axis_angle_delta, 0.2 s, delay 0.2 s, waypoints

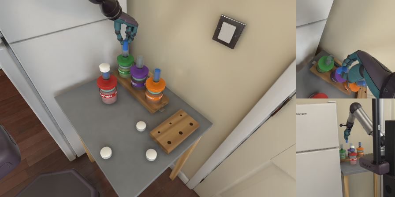R 667 -38 269, 0 0 -100, 98 -18 0, 15, tips 15 30 124, 23 61 125, 6 61 125, -10 43 56, -22 42 51. Camera 171 -468 630, 58 34 -74, 57 -82 7

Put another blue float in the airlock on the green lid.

position: 4.1 3.7 -0.2; rotation: 0.09 -0.07 -0.99 2.0; gripper: 0.1; thumb: 0.0 1.3 -0.4; index: -0.1 -0.6 -0.2; middle: 0.1 -0.6 -0.2; ring: 0.0 -0.1 0.0; little: 0.0 0.0 0.0
